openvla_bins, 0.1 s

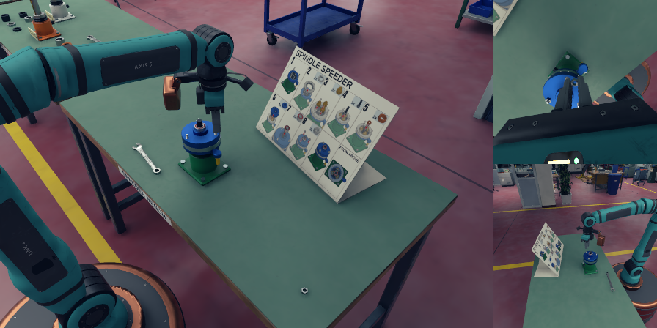R -80 -104 1033, 1 75 66, 8 65 -75, 12. Camera 789, -1 -75 -66

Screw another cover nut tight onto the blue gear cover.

128 129 131 128 128 128 19
